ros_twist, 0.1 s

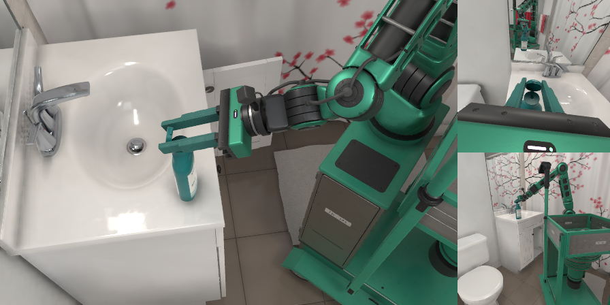R 575 499 1089, 75 53 -38, 58 -82 0, 40. Camera 191 806 1821, 31 -41 -86, -80 -60 0

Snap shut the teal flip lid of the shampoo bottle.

twist: {linear: {x: -0.018, y: -0.004, z: 0.001}, angular: {x: 0.30, y: -0.52, z: -0.02}}
gripper: {position: 0.028}
